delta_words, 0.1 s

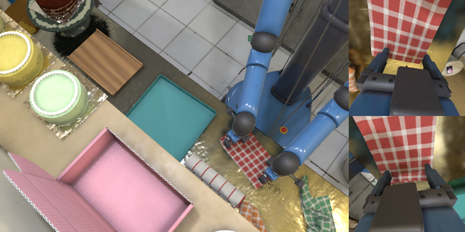R 198 1244 325, 1 100 1, -80 1 -60, 93. L 329 1243 178, 1 100 1, 79 -1 61, 94. Base. Camera 2078, -5 94 33, 100 5 0

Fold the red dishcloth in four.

R up 3 ccw 1 open 1 L up 3 ccw 1 tipright 1 open 1 B500500500
